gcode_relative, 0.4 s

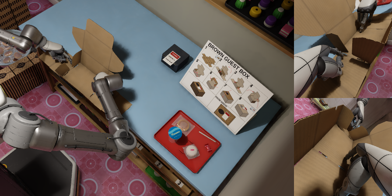R 573 -81 814, 18 2 -98, 5 100 3, 71, tips 9 -11 132, 16 107 136, 6 47 80, -11 43 71. L 507 209 819, -14 -20 -97, -85 52 2, 0, tips 27 -85 102, 31 -119 131, 5 -44 70, -10 -41 64. Base. Camera 14 -765 2213, 42 29 -86, 67 -73 8

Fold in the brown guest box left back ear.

T1 G91 G1 X0.0 Y0.0 Z0.0 A0.0 B0.0 C0.0 S56.2
T2 G91 G1 X29.1 Y15.3 Z13.0 A-5.7 B1.1 C-7.3 S0.0
M100 (base) 0.1 0.0 0.0
